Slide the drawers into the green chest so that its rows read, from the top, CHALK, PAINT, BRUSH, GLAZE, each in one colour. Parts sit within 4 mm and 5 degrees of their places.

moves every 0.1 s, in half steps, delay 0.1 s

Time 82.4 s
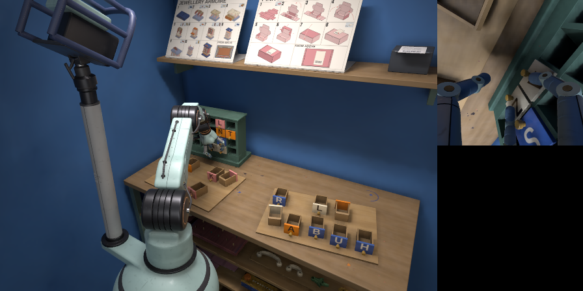C527 R484691606523592530556462574071t500456647i538522647m462522647e462600507

R437496457498502501500i500501500
R402492457i500499499
R378490472498504501500i500498499
R369488486
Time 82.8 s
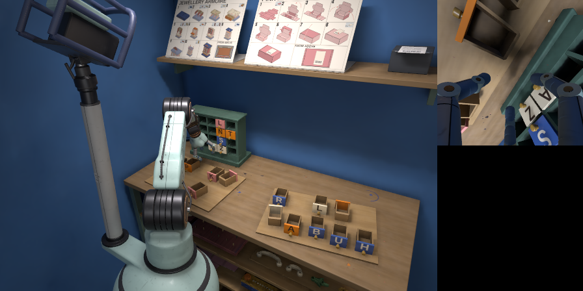C527 R465689598523593530557462573071t500456647i538522647m462522647e453590503

R363488496498504501500
R366490499498506501500
R372498501
R390506501498504501500
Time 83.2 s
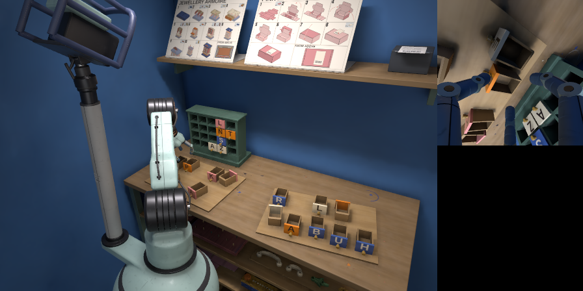C527 R436688597524593528560463571071t500456647i538522646m462522647e438592503

R428516500
R466524500
R488518501
hold
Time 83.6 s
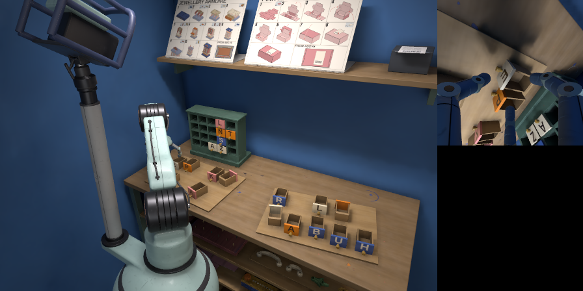C527 R426691598524593527561464571071t500456647i538522646m462522647e433597505

hold
hold
R506518501498498501500
R508536504
R505546504
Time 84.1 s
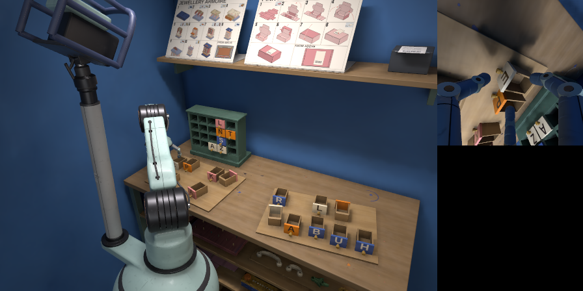C527 R426694598523593527560464571071t500456647i538522646m462522647e433599506

R503546500
R500536500
R500524500
R500510500
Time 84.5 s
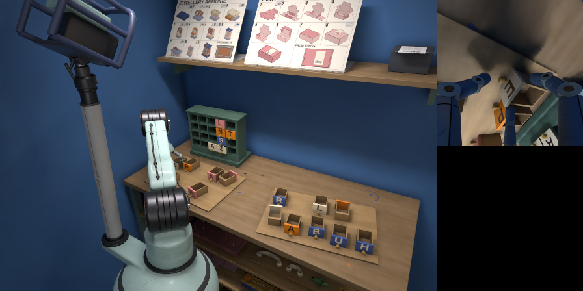C527 R427702598523594527560465572071t500456647i538522646m462522647e433604507

hold
hold
R500500500t500506500i495497500m505497500
Rt500512500i490494500m510494500
Rt500512500i490494500m510494500
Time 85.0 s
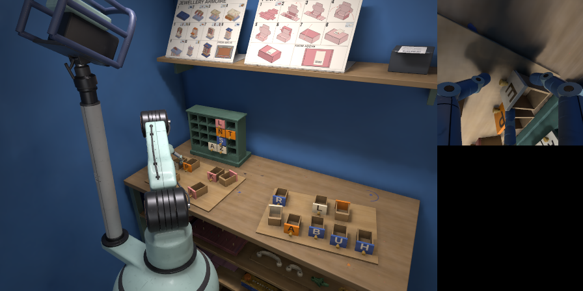C527 R427703598523593527560464572066t500459647i536521646m464521647e433604507

Rt500512500i490494500m511494500
Rt500512500i501501500m500501500
Rt500512500
Rt500512500i501502499m499502499
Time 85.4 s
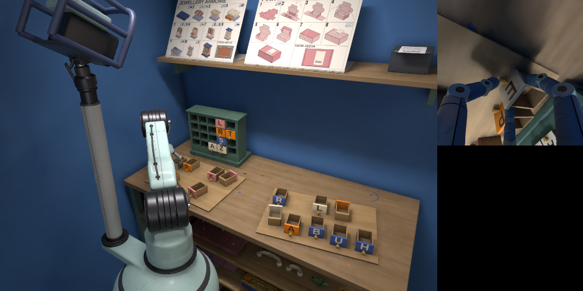C527 R427703598523593527560464572050t500475647i533518647m468518648e433604507

R500502500t500512500
Rt500501499i495498499m506497499
Rt500502497i488494497m513493497
Rt500506494i481490494m520489493
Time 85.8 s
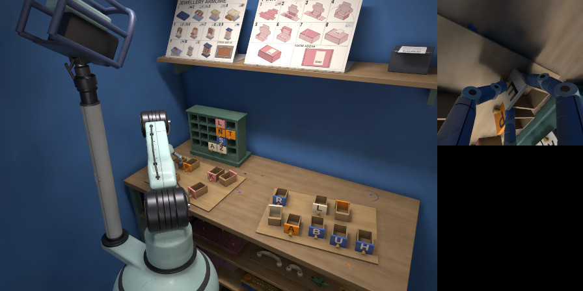C527 R427703598523593527560464572044t500485646i533518646m468518647e433604507

Rt500511493i477488492m523488491
hold
Rt500504498
Rt500502499
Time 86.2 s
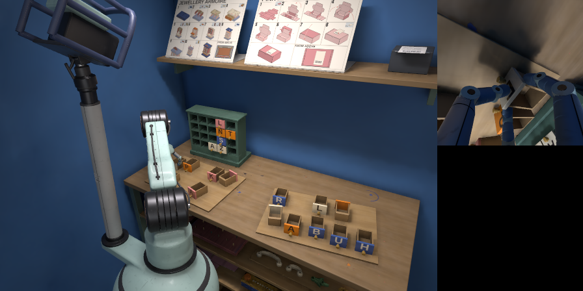C527 R427703598523593527560464572035t500491641i532513646m470512646e433604507

hold
Ri478494493
hold
Rm522494492
R500498500
R500482500
R503462500
R517446493
R538438485500498500500
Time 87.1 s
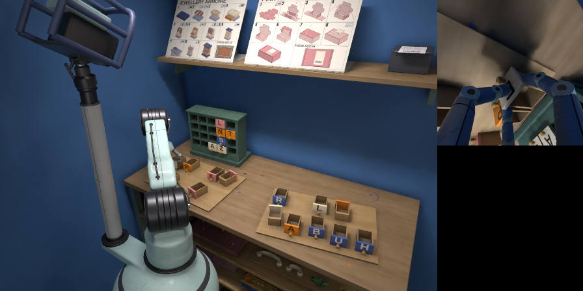C527 R428696597523593527560464572035t500491641i532512646m469512646e434599506

R574448473500496500500
R603466462500494500500
R616484455500494500500i478495493m523495492
R618492454500494500500
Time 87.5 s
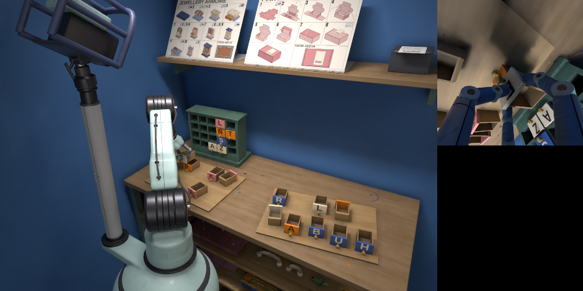C527 R448688590522593529557464574035t500491641i532512646m469512646e445584499

R618498454499494498500
R617500457499494498500
R621500462499492498500
R621500469499492498500
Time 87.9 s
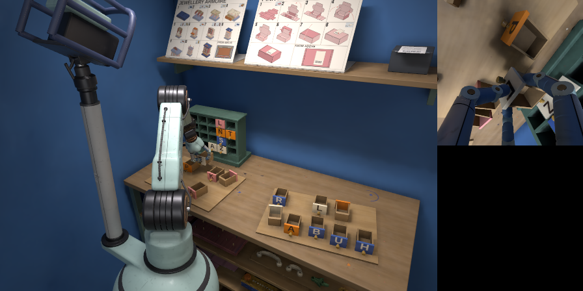C527 R474688580520593530553464577035t500491641i532512646m470512646e459577493

R614502487500494500500
R599500507500496500500i477495492
R567500521
R535500524
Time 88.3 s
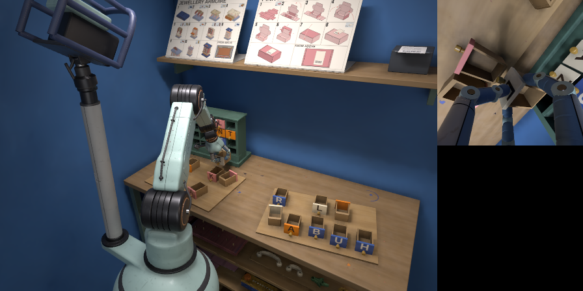C527 R494688580519593530550464579034t500491641i532512646m469512646e469579493

R512500516
R502500506t500502499
hold
hold
R504500509503500498500
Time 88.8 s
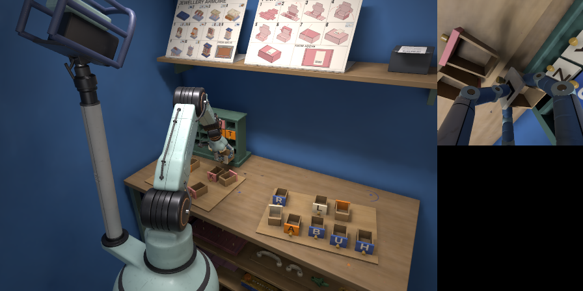C527 R496689582519593530550464579034t500491641i532512646m469512646e470580494

R510498517505498496500i477496492m523496492
R516500525
R522500531502500499500
R524500532
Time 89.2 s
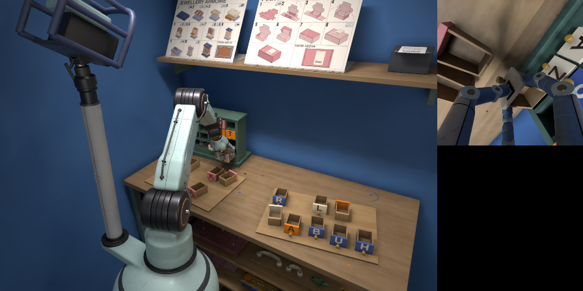C527 R498688587520592532549462578035t500491641i532513646m469512646e471584496

R521500529
R512500516
R504500505m524496492
hold
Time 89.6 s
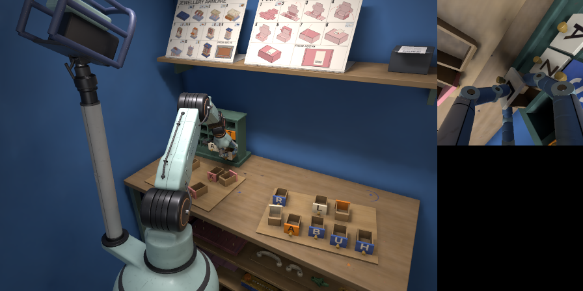C527 R502688592521592532549462578035t500491641i532513646m469512646e472587498

hold
Rt500501500i482496495m518496495
Ri494499499m506499499
Rt500499500i501501500m499501500
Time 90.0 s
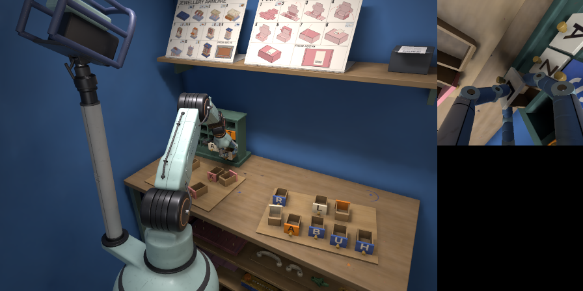C527 R502688592521592532549462578035t500491642i532513646m469512646e472587498

Rt500497500i503502500m498502500
Rt500495500i504502500m496502500
Rt500472504i513511500m487511500
Rt500472504i511511500m489511500
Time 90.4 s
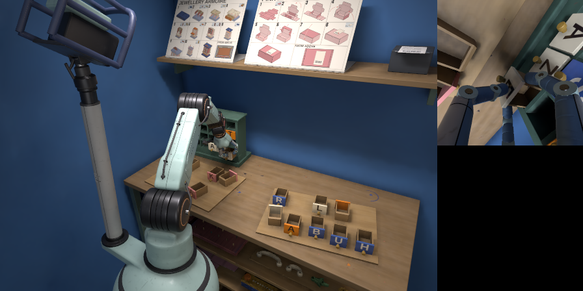C527 R502688592521592533549461578049t500483643i537516646m464515646e472587498

Rt500476503i505507500m495507500
Rt500488501i497501500m503501500
Ri495500500
R499500498t500497501
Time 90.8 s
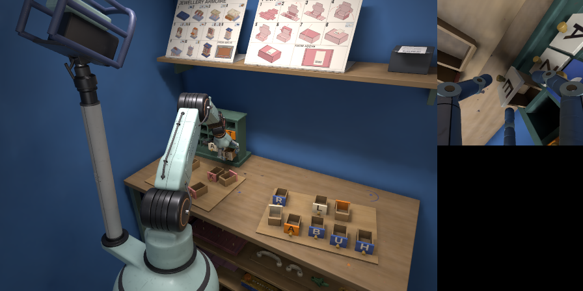C527 R502688592521592533549461578073t500458646i541522646m460522647e472587498

R493500490i498500500
R487500482i498499500
R481498474
R480500470
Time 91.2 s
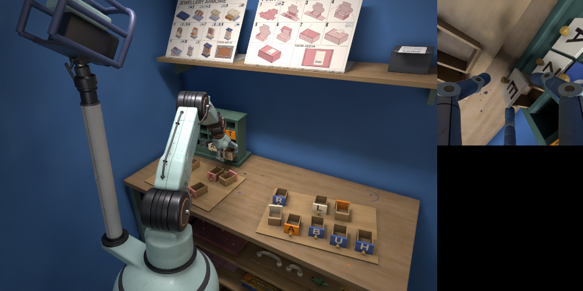C527 R499688588521592533549461578072t500457647i538522646m462522647e471584496

R491506464500504500500
R507510463498508501500
R524514468497510502500
R534516478498512501500
